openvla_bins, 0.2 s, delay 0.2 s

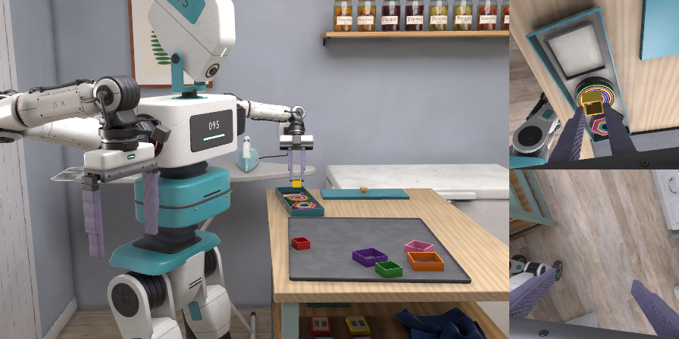R -232 124 978, 1 98 21, -50 18 -85, 128. L 161 33 2072, -1 96 -26, 100 0 -4, 31. Base. Camera 1418, -1 -98 -21

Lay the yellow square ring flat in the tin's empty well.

128 128 128 128 128 128 255 126 135 140 127 124 128 55 128 128 128
